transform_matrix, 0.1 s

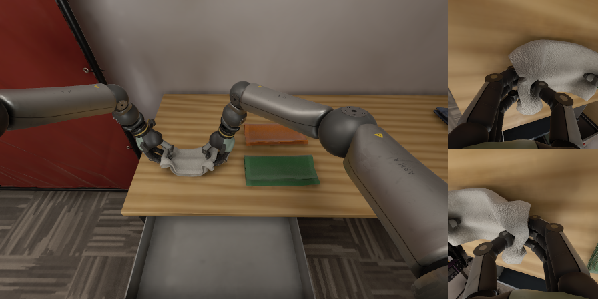R 629 44 822, 0 32 -95, -1 -95 -32, 8, tips 0 -18 145, 23 1 145, 0 8 148, -23 2 146. L 636 237 822, 0 -33 -95, 0 -95 33, 9, tips 0 18 145, 23 1 145, 0 -9 147, -23 1 145. Base. Head 0 49. Camera 135 1 1443, 66 0 -75, 0 -100 0
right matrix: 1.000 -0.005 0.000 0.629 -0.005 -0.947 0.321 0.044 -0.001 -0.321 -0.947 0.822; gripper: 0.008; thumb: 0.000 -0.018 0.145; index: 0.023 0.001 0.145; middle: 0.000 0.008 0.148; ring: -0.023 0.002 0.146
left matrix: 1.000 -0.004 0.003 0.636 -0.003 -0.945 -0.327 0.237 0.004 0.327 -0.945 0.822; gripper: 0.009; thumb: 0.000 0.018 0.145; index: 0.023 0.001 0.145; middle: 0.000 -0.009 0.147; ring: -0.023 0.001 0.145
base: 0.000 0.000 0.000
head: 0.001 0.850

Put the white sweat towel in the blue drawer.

right matrix: 1.000 -0.005 -0.001 0.625 -0.004 -0.947 0.321 0.044 -0.003 -0.321 -0.947 0.840; gripper: 0.000; thumb: 0.000 0.005 0.134; index: 0.023 -0.008 0.141; middle: 0.000 -0.007 0.141; ring: -0.023 -0.008 0.141
left matrix: 1.000 -0.001 -0.006 0.633 -0.003 -0.948 -0.320 0.237 -0.006 0.320 -0.948 0.841; gripper: 0.001; thumb: 0.000 -0.004 0.135; index: 0.023 0.009 0.141; middle: 0.000 0.005 0.141; ring: -0.023 0.007 0.141
head: 0.001 0.852
